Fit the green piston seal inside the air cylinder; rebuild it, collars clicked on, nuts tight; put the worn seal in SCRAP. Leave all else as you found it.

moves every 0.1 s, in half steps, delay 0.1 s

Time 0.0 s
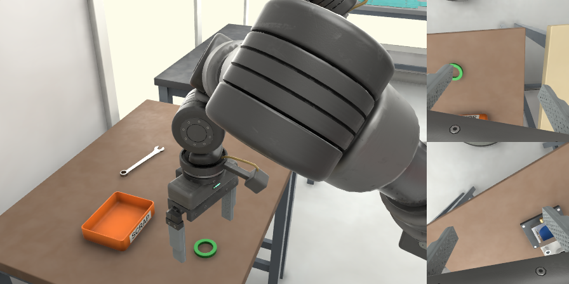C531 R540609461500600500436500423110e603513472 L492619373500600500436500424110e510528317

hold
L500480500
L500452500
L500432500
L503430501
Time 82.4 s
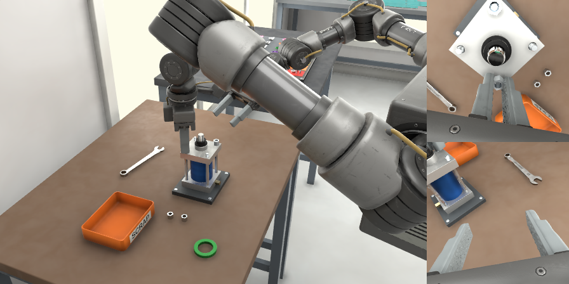C531 R504639510430550449441500581070e612579553 L479633460500600500511500401012e489540402

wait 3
L500500500500464500500
L502500499500426500500
L502500499500398500500
L502500499500390500500
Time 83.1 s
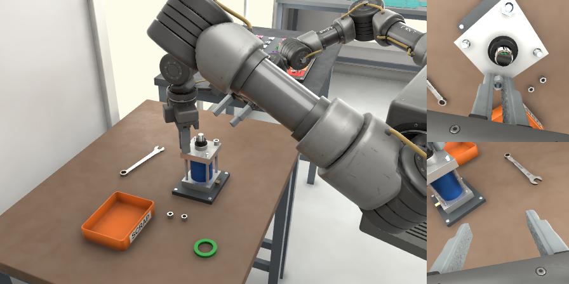C531 R504639510430550449441500581070e612579553 L479633460500600500535500406012e488541402

L500500500500386500500
L501500502500384500500
L501500502500384500500e490516497
L501500502501382502500e499502498
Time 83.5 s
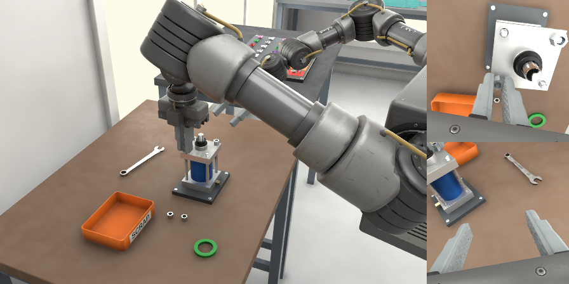C531 R504639510430550449441500581070e612579553 L480632460500600499591499459012e484546401

L501500502501380502500e499500498
L501500502500384500500e501496497
L499500503500384500500
L498500501501384502500e502496499
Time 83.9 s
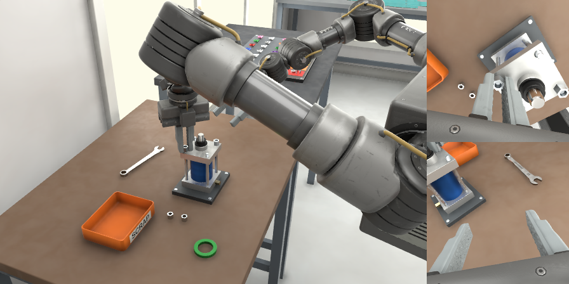C531 R504638510430550449441500581070e612579553 L480632460500600500592500540012e484547401

L498500501501384502500
L498500501500384500500e502494499
L498500501500382500500
L498500501501382502500e503496501
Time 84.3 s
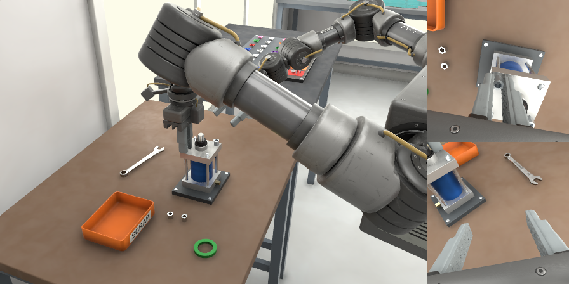C531 R504639510430550449441500581070e612579553 L480632460500600500533500594012e484547400

L498500501500382500500e502498499
L498500501500382500500e504494501
L497500499500382500500e500498500
L497500499500382500500e503496501
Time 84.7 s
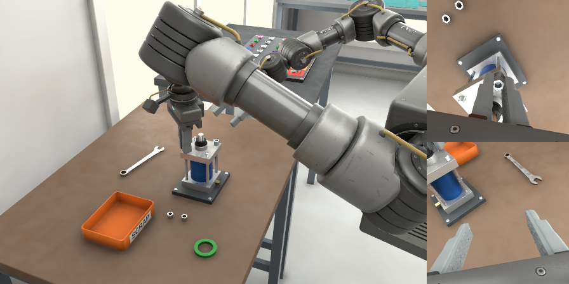C531 R504639510430550449441500581070e612579553 L480632460500600500452500588012e484547400

L497500499498384501500
L497500499498382501500e498506501
L499500498500384500500e502496499
L499500498500384500500e502494499
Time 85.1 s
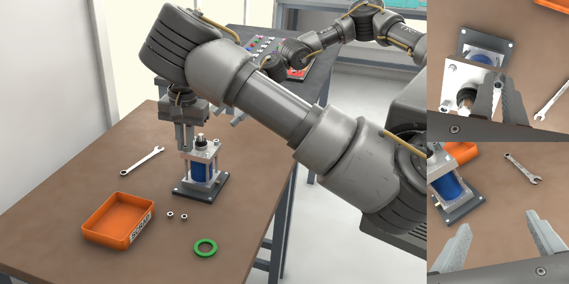C531 R504639510430550449441500581070e612579553 L480632461500600500403500524012e484547401

L499500498500388500500e503494501
L499500498500402500500
L499500498500438500500
hold
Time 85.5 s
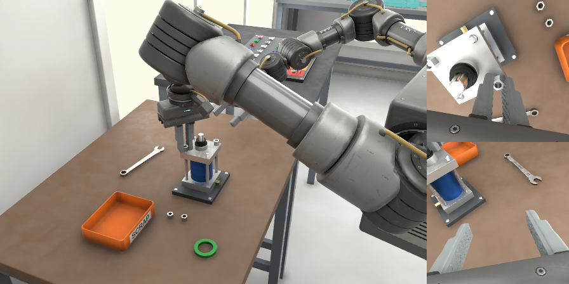C531 R504639510430550449441500581070e612579553 L480632461500600500413500450012e484546401

hold
hold
L499500498500506500510
L499500498500518500509
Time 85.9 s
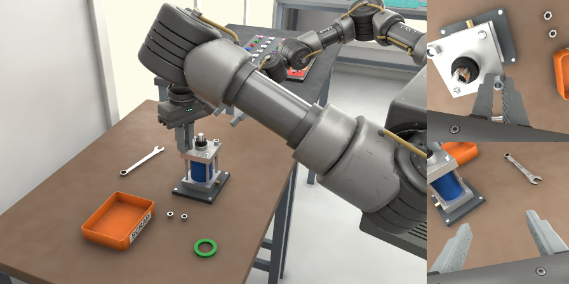C531 R504639510430550449441500581070e612579553 L480632461500600500420500441012e484547400

L499500498500548500500
L502500499500578500500e511480502
L503498501500602500500
L501498502500614500500
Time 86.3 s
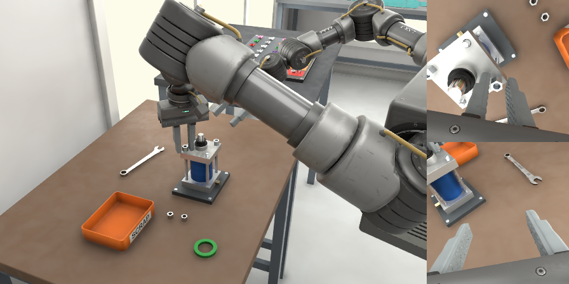C531 R504639510430550449441500581070e612579553 L479633460500600500405500468021e484546400

L500500500500620500500
L499500498500620500500
L500498500500620500500
L502498499500622500500e507490502
